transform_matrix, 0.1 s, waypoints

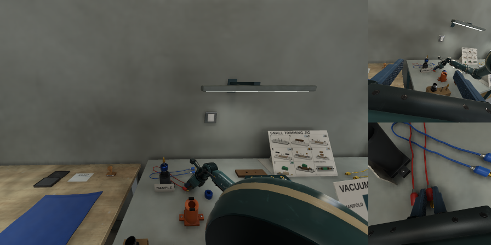R 435 -532 16, 62 5 -78, 8 -100 -1, 15. L 383 111 400, 28 -96 -7, -96 -28 -3, 110. Base. Head -51 18. Camera 88 -72 591, 60 -74 -32, -78 -63 0
right matrix: 0.782 0.080 0.618 0.435 0.059 -0.997 0.055 -0.532 0.621 -0.006 -0.784 0.016; gripper: 0.015
left matrix: -0.009 -0.961 0.278 0.383 -0.075 -0.276 -0.958 0.111 0.997 -0.030 -0.070 0.400; gripper: 0.110
base: 0.000 0.000 0.000
head: -0.888 0.321

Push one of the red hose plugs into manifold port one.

right matrix: 0.781 0.079 0.619 0.432 0.062 -0.997 0.049 -0.535 0.621 0.000 -0.784 0.020; gripper: 0.000
left matrix: -0.009 -0.961 0.277 0.383 -0.075 -0.276 -0.958 0.111 0.997 -0.029 -0.070 0.398
base: 0.001 0.000 0.000
